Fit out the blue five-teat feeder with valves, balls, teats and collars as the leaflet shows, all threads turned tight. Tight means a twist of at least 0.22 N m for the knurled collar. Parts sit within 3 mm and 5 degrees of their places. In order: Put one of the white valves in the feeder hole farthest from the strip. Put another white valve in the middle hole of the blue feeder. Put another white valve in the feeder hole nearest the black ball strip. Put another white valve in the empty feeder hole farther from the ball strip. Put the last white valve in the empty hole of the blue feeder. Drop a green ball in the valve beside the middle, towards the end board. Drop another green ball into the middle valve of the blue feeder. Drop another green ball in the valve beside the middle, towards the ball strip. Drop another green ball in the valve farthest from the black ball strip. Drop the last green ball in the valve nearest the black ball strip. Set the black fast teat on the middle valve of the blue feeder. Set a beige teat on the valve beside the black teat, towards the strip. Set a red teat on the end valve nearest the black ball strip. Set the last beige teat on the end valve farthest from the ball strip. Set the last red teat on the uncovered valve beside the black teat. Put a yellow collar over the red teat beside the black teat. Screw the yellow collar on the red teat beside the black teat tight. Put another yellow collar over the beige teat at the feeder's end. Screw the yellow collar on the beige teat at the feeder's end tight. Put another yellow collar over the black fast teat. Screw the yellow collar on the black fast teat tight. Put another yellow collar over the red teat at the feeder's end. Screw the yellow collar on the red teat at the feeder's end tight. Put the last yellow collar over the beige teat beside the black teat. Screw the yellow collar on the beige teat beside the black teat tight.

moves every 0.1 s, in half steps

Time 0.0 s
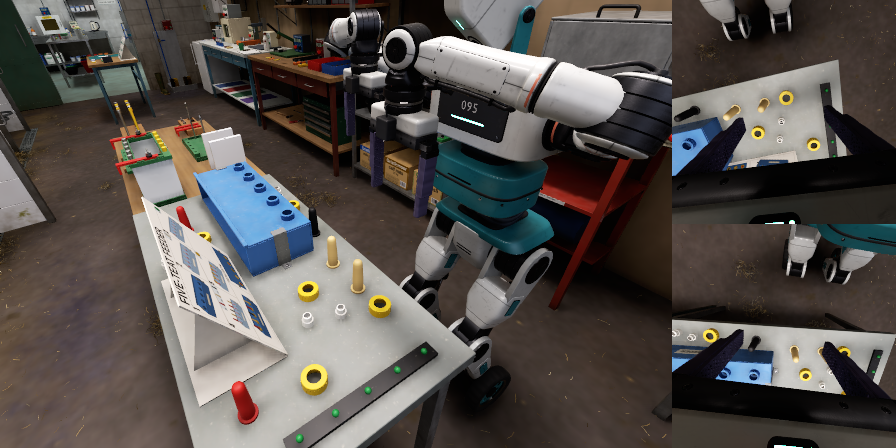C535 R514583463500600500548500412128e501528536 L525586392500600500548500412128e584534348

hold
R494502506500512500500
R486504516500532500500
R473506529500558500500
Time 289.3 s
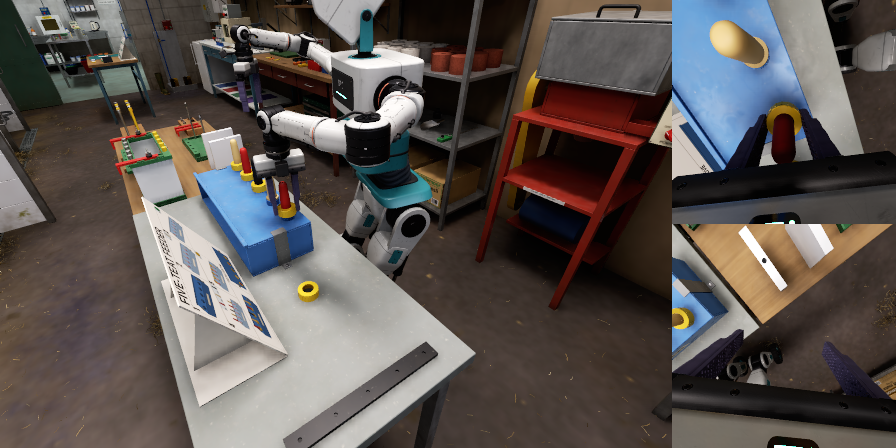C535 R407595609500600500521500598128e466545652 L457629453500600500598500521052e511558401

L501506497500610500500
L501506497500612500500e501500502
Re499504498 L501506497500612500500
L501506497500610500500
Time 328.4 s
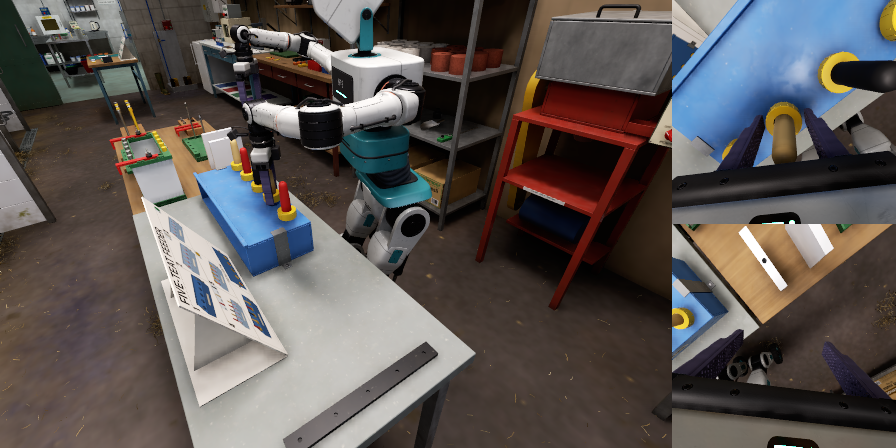C535 R407595609500600500521500598128e466545652 L443630475500600500490500599065e488555416

L500500500500392500500
L500500500500392500500e502490499
L500500500500392500500
L500500500500394500500
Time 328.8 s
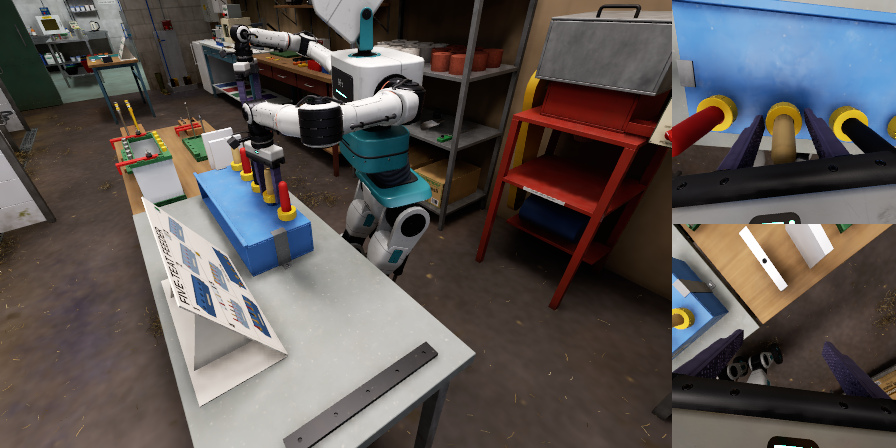C535 R407595608500600500521500598128e466545652 L443630475500600500421500561065e488554416

L500500500500394500500
L500500500500392500500
L500500500500394500500
L502500499500428500500
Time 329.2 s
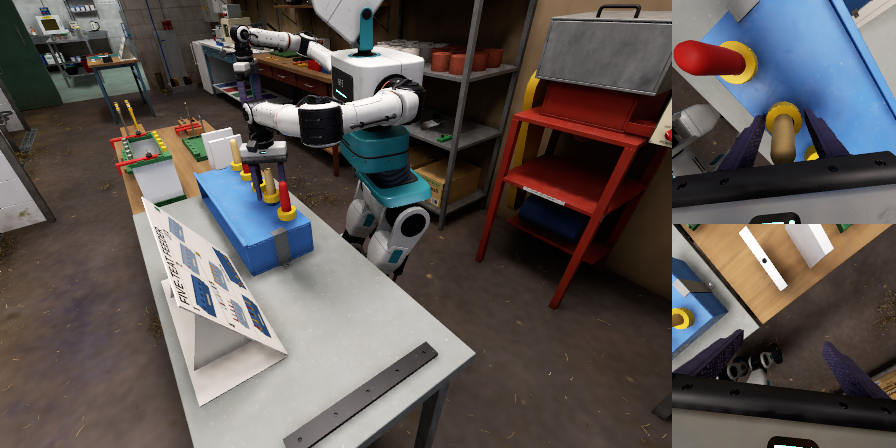C535 R407595608500600500521500598128e466545652 L443630475500600500401500485065e489554416

L502500499499472498500
hold
L498500501500500500482
hold
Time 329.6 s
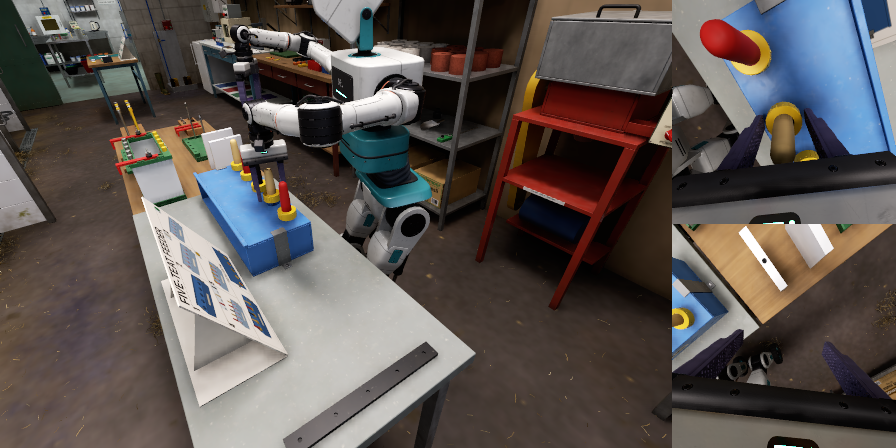C535 R407595609500600500521500598128e466545652 L443630475500600500404500472065e488554417

hold
hold
hold
hold
L500500500500504500500
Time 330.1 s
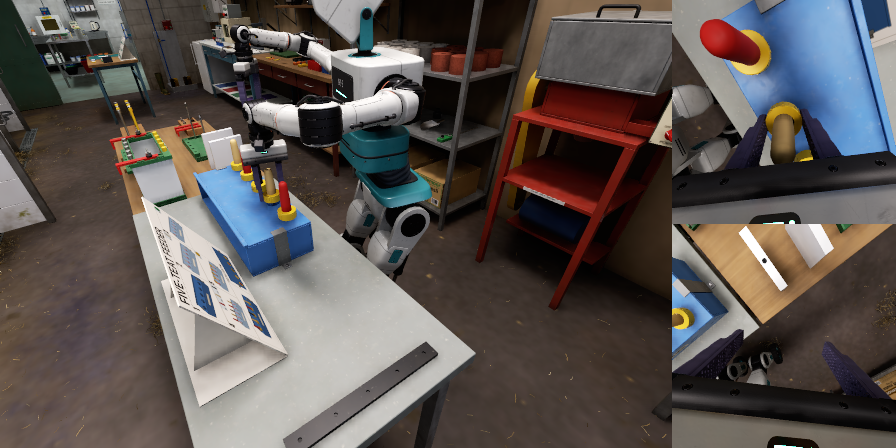C535 R407595608500600500521500598128e466545652 L443630475500600500404500473053e488554417

L500500500500538500492
L500500500500580500500e500500500
L500500500500602500500
L500500500500606500500
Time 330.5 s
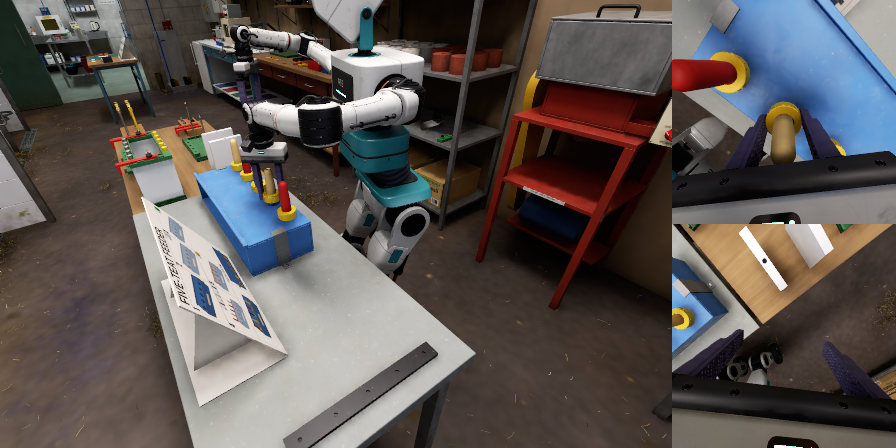C535 R407595608500600500521500598128e466545652 L443630475500600500402500522053e488554416

L500500500500608500500
L500500500500608500500e502496499
L500500500500608500500
L500500500500608500500
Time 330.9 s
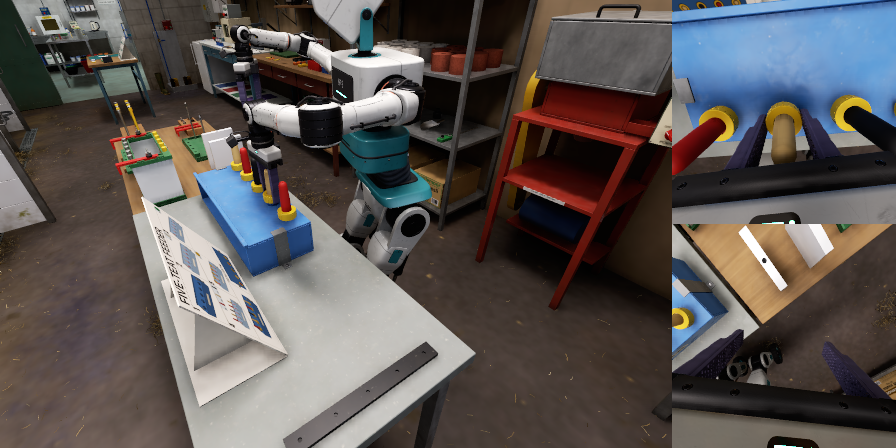C535 R407595609500600500521500598128e466545652 L443631475500600500449500586053e488554416

L500500500500608500500
L500500500500608500500
L500500500500608500500
L500500500500608500500
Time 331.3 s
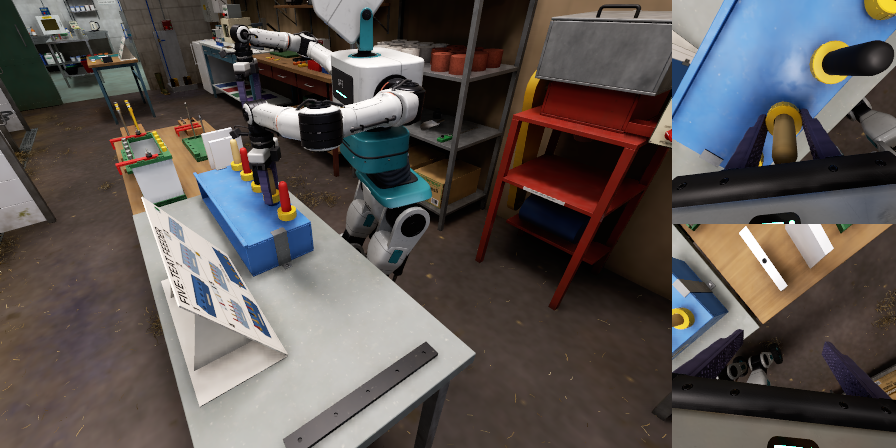C535 R407595608500600500521500598128e466545652 L443631475500600500527500596053e488556416

L500500500500608500500e500500500
L500500500500608500500
L500500500500608500500
L500500500500608500500
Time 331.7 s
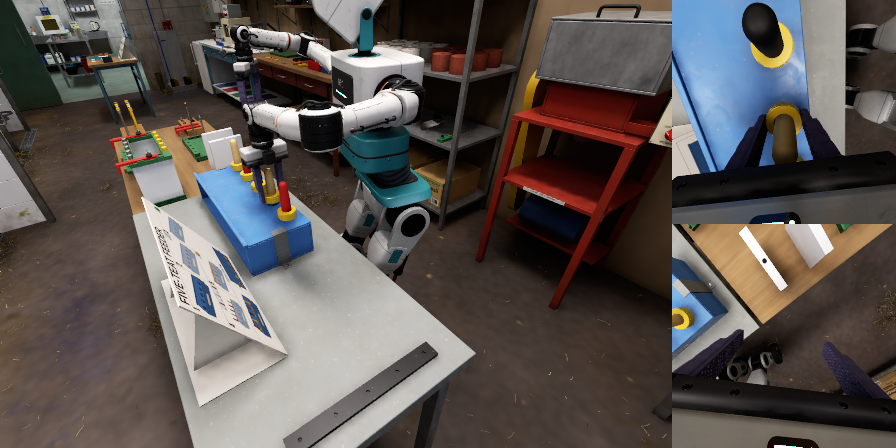C535 R407595608500600500521500598128e466545652 L443631475500600500589500546053e489557416

L500500500500608500500e500500500
L500500500500608500500
L500500500500608500500
L500500500500608500500
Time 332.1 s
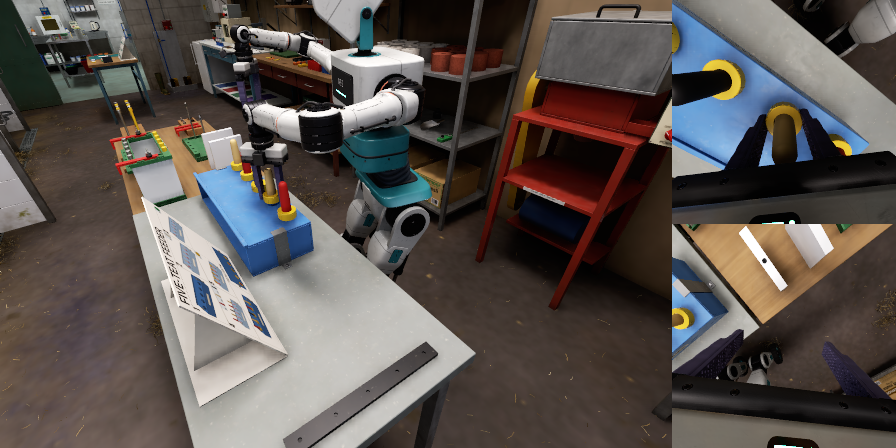C535 R407595609500600500521500598128e466545652 L443631475500600500594500467053e488557416

L500500500500608500500
L500500500500608500500e500498500
L500500500500608500500
L500500500500608500500
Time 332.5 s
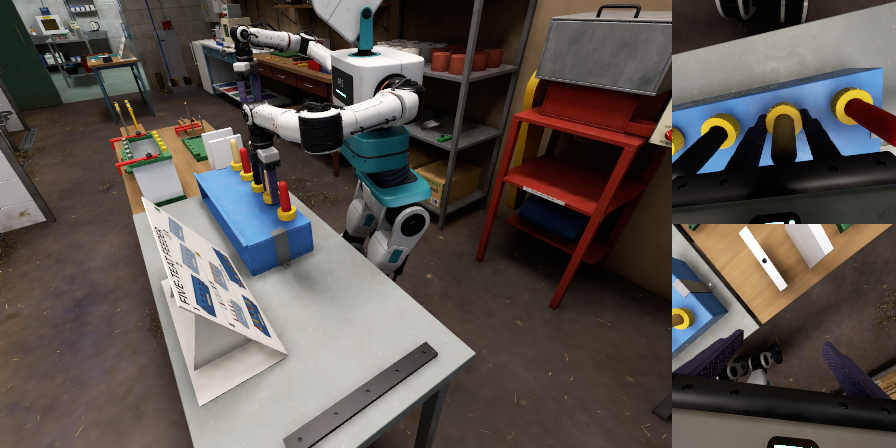C535 R407595609500600500521500598128e466545652 L443631475500600500541500409053e488557416

L500500500500608500500
L500500500500608500500
L500500500500608500500e500498500
L500500500500606500500
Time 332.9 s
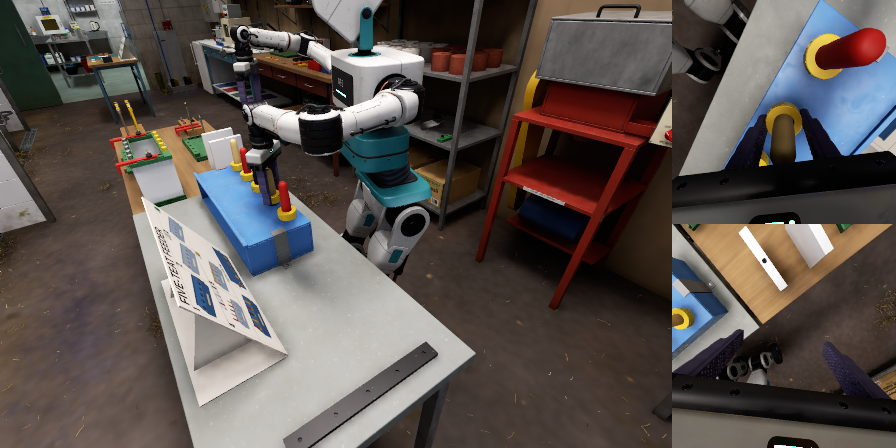C535 R407595608500600500521500598128e466544652 L443631475500600500462500408053e488558416

L500500500500572500500
L500500500500528500500
L500500500500506500500
hold
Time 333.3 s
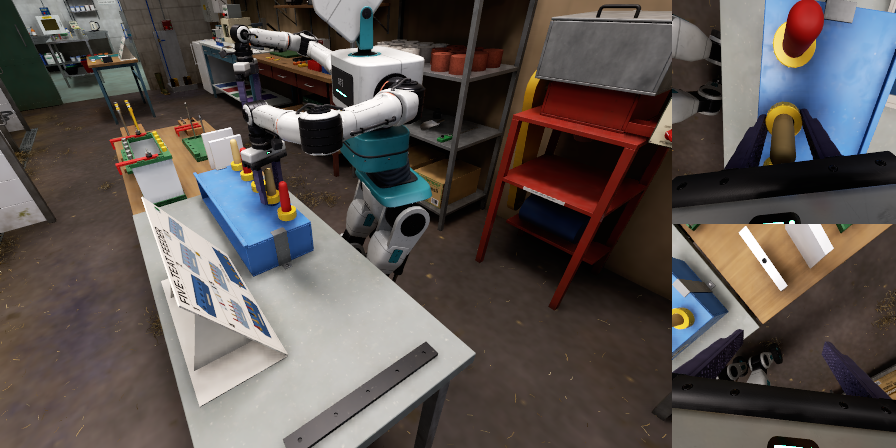C535 R407595608500600500521500598128e466544652 L443631475500600500434500425053e488558416

L500500500500500500512
hold
hold
hold
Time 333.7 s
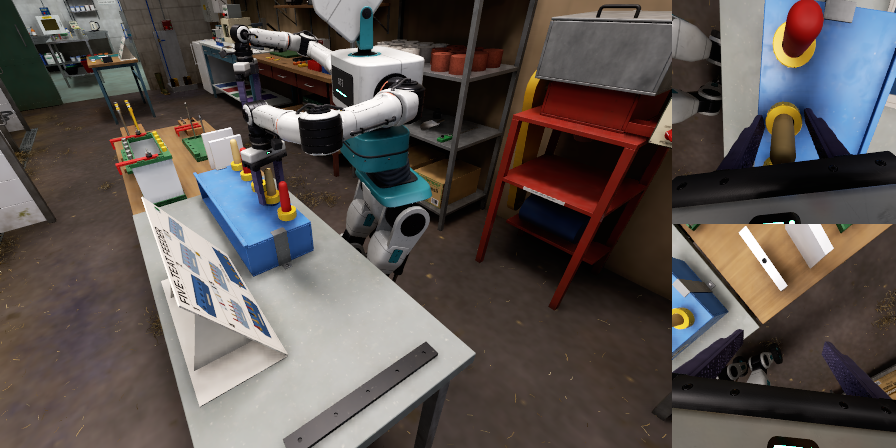C535 R407595608500600500521500598128e466544652 L443631475500600500434500425065e488558416

L500500500500496500500
L500500500500464500500
L500500500500422500500
L502500499500398500500e502494499
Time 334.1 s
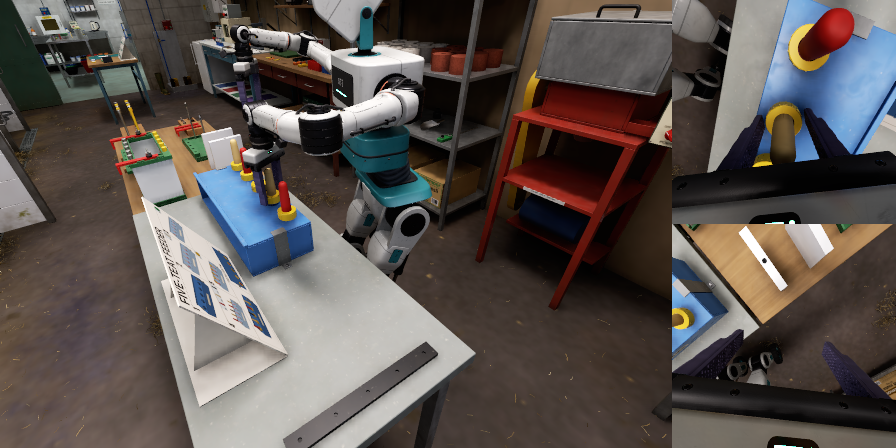C535 R407595608500600500521500598128e466544652 L443631475500600500458500409065e488558416

L502500499500392500500
L500500500500392500500
L498498501500392500500
L500500500500392500500
